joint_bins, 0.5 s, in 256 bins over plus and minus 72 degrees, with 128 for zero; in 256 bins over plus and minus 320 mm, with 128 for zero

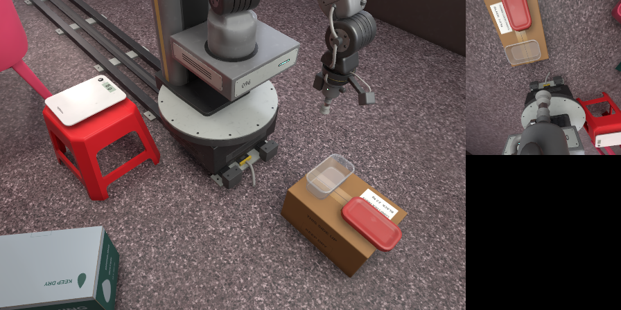R joints 17 18 12 126 -6 37 0, 431 -36 494, 0 0 -100, 0 -100 0, 40. Torso joints 56. Camera 697 -600 1011, -46 45 -77, 67 74 3

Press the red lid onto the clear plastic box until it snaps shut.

126 140 129 120 123 125 122 255 128
